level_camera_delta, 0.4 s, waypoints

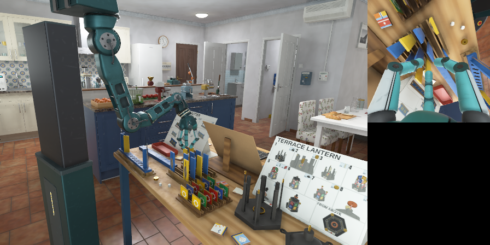R 25 402 1085, -1 100 0, -92 -1 40, 26, tips 0 -21 152, 19 11 153, -18 11 152. Base. Camera 589, 0 25 97, 100 -2 0

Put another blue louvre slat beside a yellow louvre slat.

R498548499500502500501t500500501i500500500m500500500 B500500500
